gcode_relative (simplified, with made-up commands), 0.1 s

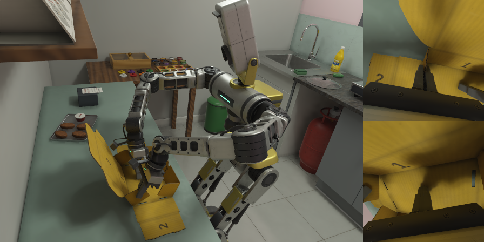R 483 24 15, 3 36 -93, -4 -93 -36, 0. L 518 158 57, 39 -2 -92, -5 -100 0, 3. Base. Camera 703 813 742, -39 -78 -49, -91 41 7

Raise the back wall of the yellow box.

T2 G91 G1 X-4.3 Y0.2 Z-3.4 A0.0 B-0.8 C-0.1 S4.1
